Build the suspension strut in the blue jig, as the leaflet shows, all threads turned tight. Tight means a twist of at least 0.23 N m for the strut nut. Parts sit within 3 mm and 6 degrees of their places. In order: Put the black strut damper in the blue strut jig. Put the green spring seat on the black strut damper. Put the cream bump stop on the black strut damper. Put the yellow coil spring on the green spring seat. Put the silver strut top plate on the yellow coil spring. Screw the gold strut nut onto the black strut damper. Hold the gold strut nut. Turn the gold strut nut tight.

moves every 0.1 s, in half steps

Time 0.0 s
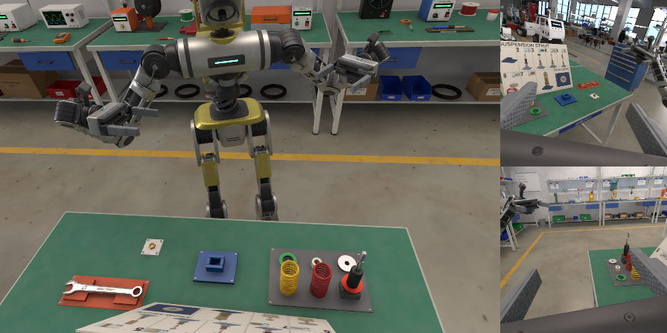C542 R429602408599507486488482402110e374650466 L554598443425507434434503575110e576643529

hold
B505500495
B518500482
B534499466
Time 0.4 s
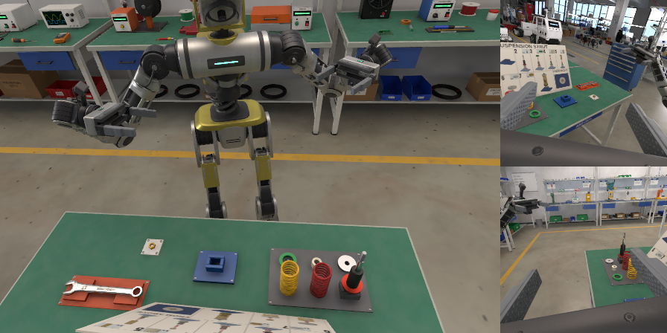C542 R426602406598507483484481403110e373650465 L552598436423507436437503577110e577643524

R499502494 B545498455
R498502496 B548498453
L497500499 B542499459
B528499472
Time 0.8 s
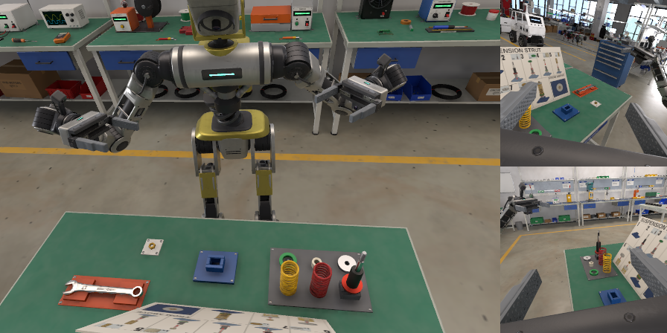C542 R416603392595507470472482406110e371650459 L545598406415507447447503585110e581643491

B511499488
L502498508
R502498504
L502500499
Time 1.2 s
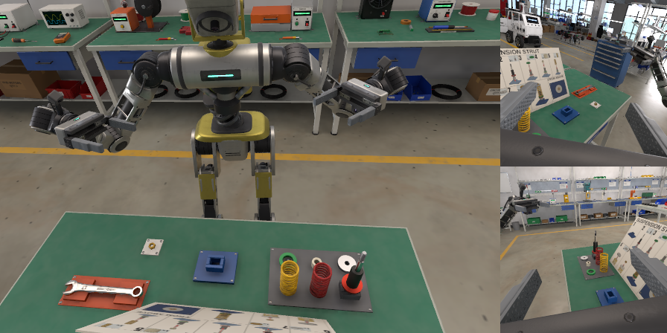C542 R415602392595507470471482406110e370650459 L544598405415507448448503585110e581643486

hold
hold
hold
hold
R510518485505504506500 L504516478504496495497
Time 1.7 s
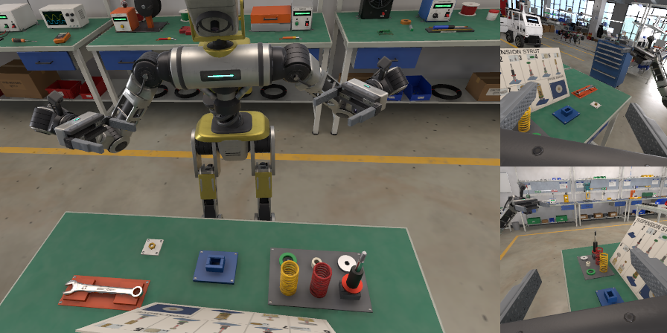C542 R415603392595507469471482406110e371650459 L544598404415507448448503585109e581643486

R522540473512506514495 L509534452511494490492
R530556462516508518500 L513550430513492486500
R535564455518512522497 L516558419516488483495
R536568452519514524500 L519560416517486480500
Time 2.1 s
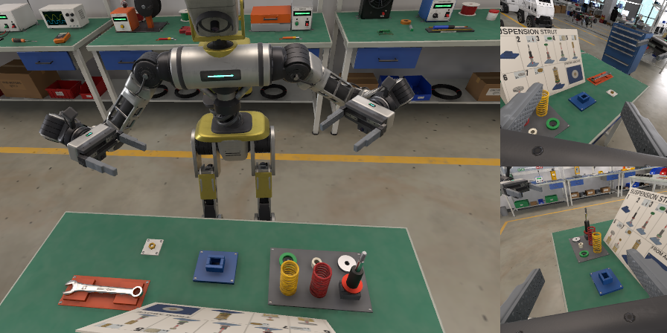C542 R421613384591522465467488406102e368648458 L546608391419520444443500582097e587637482

R536568452520512526497 L519560416517488480495
R536570452520512526500 L519562416518488482500
R534570453520514526500 L519562416516486483495
R534568453519514524500e505492457 L516560415516486483500e539426450
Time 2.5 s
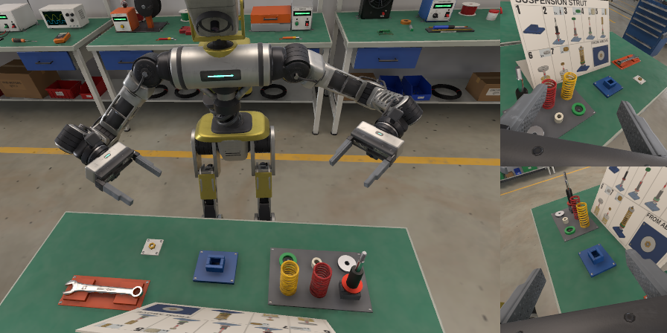C542 R430630373580547462459496409099e366644452 L550623371429539441435498576087e595626473

R531562456518512522496e513496452 L515558417516488483495e536414443
R524546467514510518500 L516552428514488484500e525424444
R514530479510506511500 L519542442510490485500e510456450
R509520486506504508500 L518538448511490487495e494506449
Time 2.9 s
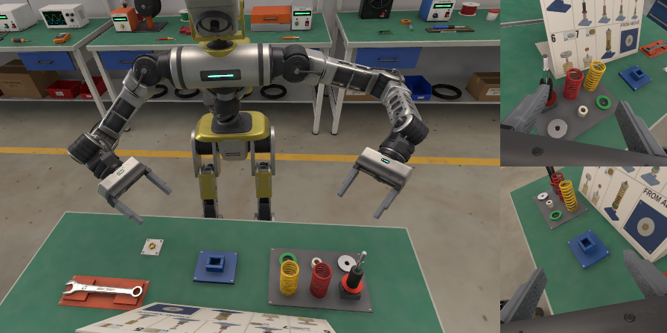C542 R434639367572559463455500411095e368644444 L554633357439553441430499571077e601612461

R507514492 L515544438513490486500e477546435
R504506495501502502500 L514552427514490484500e465556421
L512546433512490485500
R500498500 L510534450510492488500
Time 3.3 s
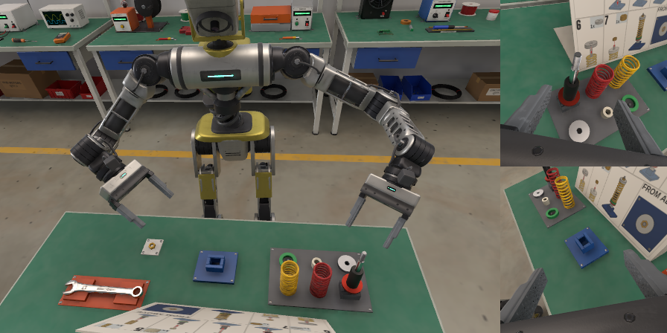C542 R435640366571560463453500412095e369644442 L557642344448563443425499567077e594621446

L507520474505494493500
L502508490501498497497
L501502497500500500497
L500500500
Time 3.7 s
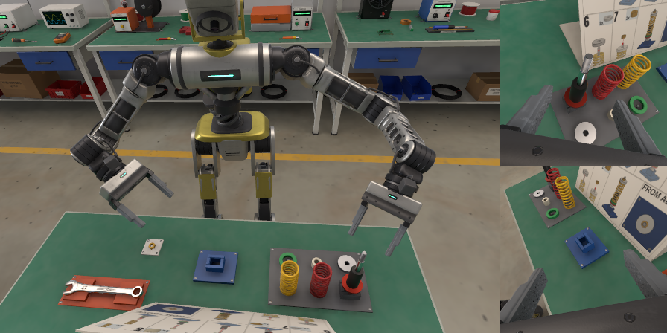C542 R435640366571560463453500412095e369644442 L558645340451566443424500565074e592623442

hold
hold
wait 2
L502524495500504500485
L502548486500510500476
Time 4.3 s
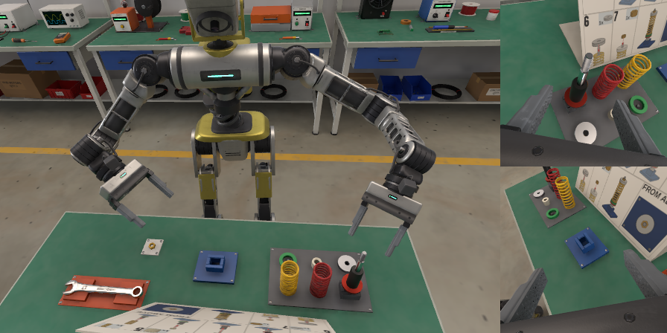C542 R435640366571560463453500411095e369644442 L558646340451566444425500566069e592623441

R500500500 L493558479500512500500
L483550473500510500500
L473542469
L469534467
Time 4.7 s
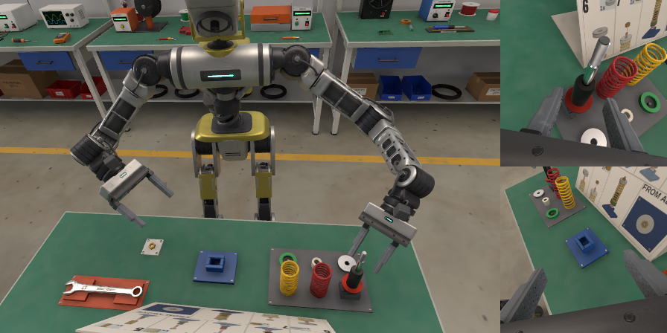C542 R435640366571560463453500412095e369644442 L555657335447566447430500571050e586629435

L470526468
L475520475
L485512485
hold
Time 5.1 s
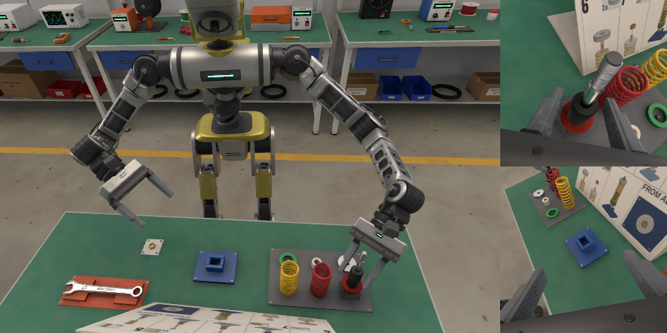C542 R435640366571560463453500412095e369644442 L549662329447566447430500571050e581631430

L500500500
hold
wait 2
L500500500500500500460
L500500500500500500460
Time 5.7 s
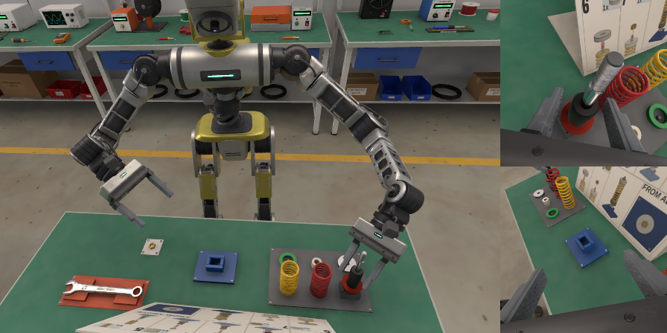C542 R435640366571560463453500411095e369644442 L549662329447566447429500571045e581631430

L500500500500500500460
L500500500500500500490
L500486500500500500490
L500462500500500500490
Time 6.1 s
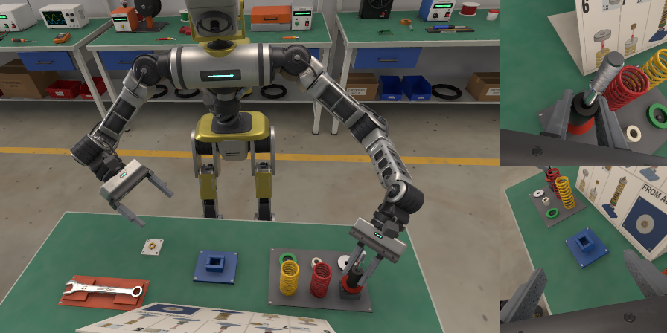C542 R435640366571560463453500411095e369644442 L549662329447567447429500571027e582631430

L497438504
L495432512
L483444532
L469466561
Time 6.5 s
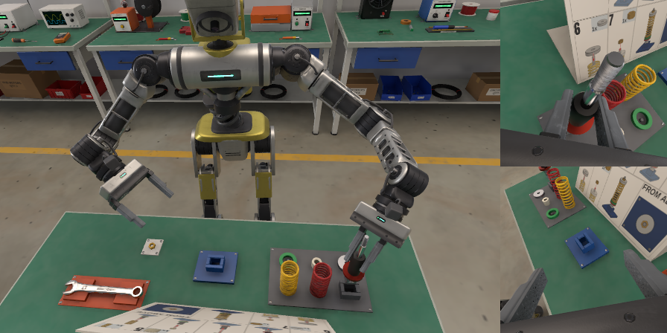C542 R435640366571560463453500411095e369644442 L548650331447566447429500571027e585626431

L450486576
L431494570
L414498552
L402500529
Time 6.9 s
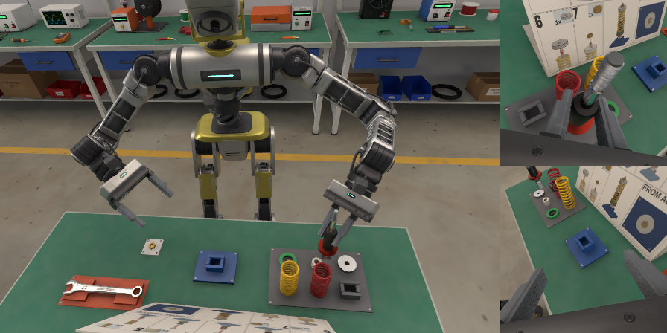C542 R435640366571560463453500411095e369644442 L534647346447566447429500571027e590626440

L396500512500502500500
L394500504
L395500503
L395500503
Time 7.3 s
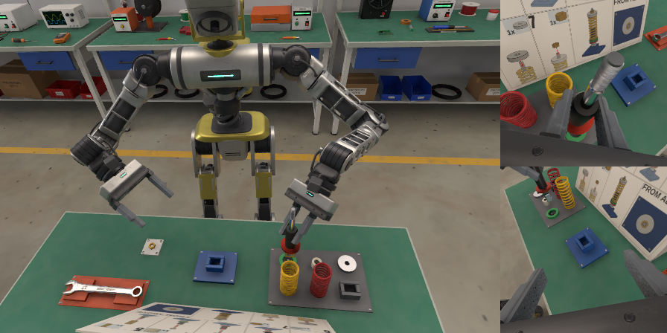C542 R435640366571560463453500412095e369644442 L511648348447567448430500571027e582632432

L395500503
L395500503
L395500503
L395500503
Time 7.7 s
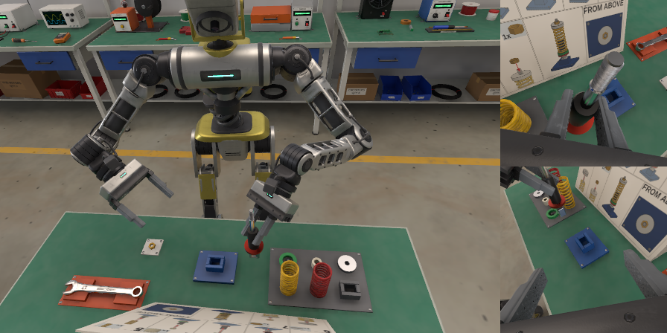C542 R435640366571560463453500412095e369644442 L488648348447567447430500571027e568637421

L397500502
L402500502500502500500
L420508503
L451518501
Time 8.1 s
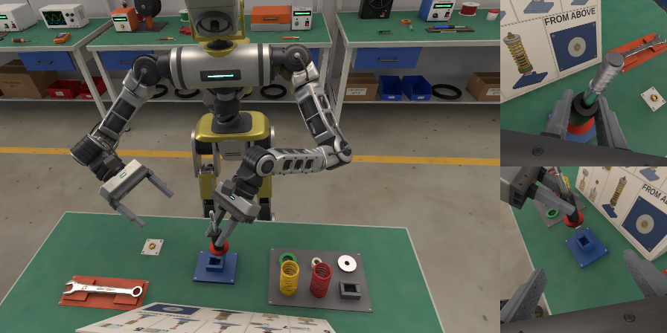C542 R435640366571560463453500412095e369644442 L468649348447567448430500572027e553640414

L478522500
hold
hold
L501498502
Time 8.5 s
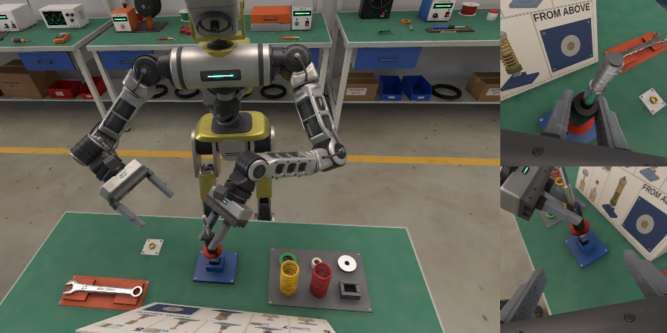C542 R435640366571560463453500411095e369644442 L465652349447567448430500572027e550641414

hold
L500502500
L500510500499500503500
L498516501
L501518502
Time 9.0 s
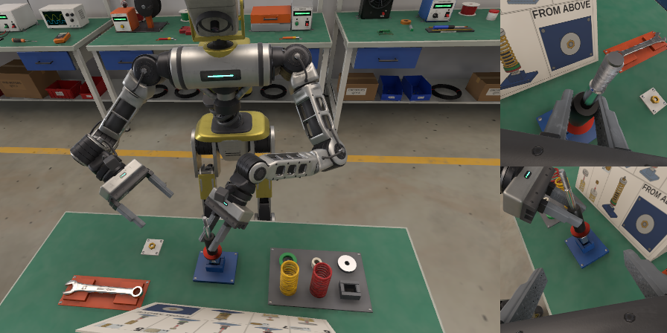C542 R435640366571560463453500411095e369644442 L465654348446566448430500572027e551642415

L501518502
L500520500
L500522500
L500522500
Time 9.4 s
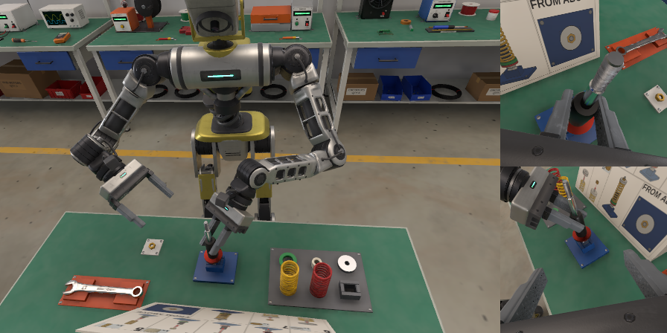C542 R435640366571560463453500411095e369644442 L465658349446566448430500572027e551644417

L500516500
L500506500
hold
hold
L500502500500500500516
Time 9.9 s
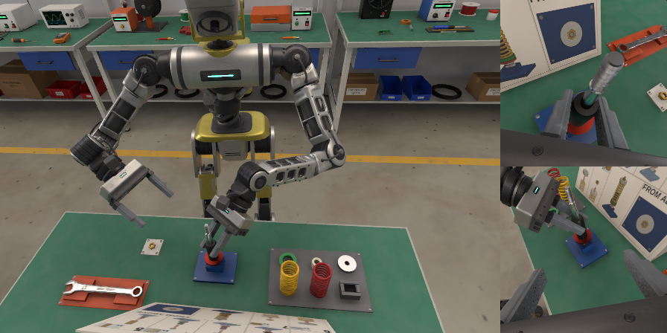C542 R435640366571560463453500411095e369644442 L465661348446566448430500572027e551645417

hold
hold
hold
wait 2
L520486521
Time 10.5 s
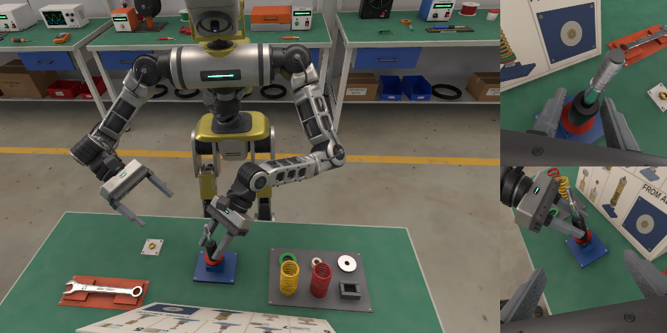C542 R435640366571560463453500411095e369644442 L465661349446566448430500572043e551645418

L544470540500500500503
L572468546500498500500e562498535
L588478539502494499504e573494545
L602498526502492499500
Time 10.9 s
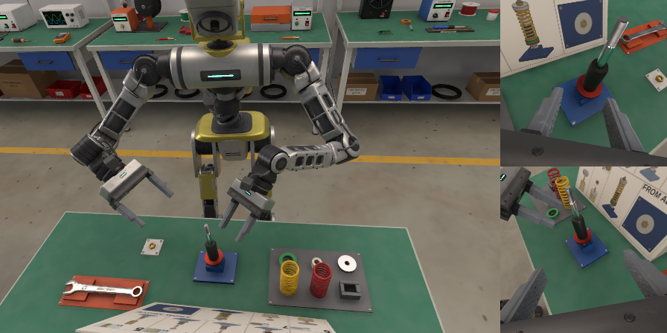C542 R435640366571560463453500411095e369644443 L481655358448566446428500570050e563644425

L609514510502490499506
L612524502502488499500
L611530500502486499504
L607538502501488497500
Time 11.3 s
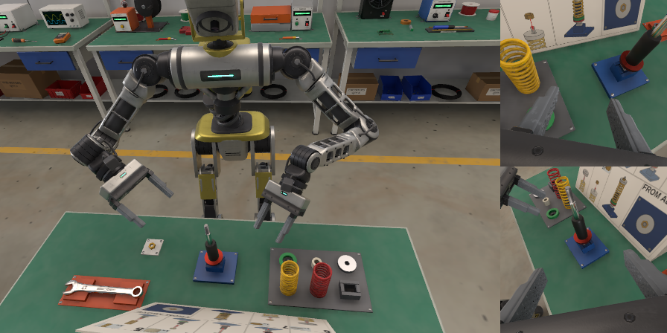C542 R435640366571560463453500411095e369644443 L505661359453567443422499563060e580639438

L599546500501488497503
L568554487502490499500
L534558475502492499500
L504552469
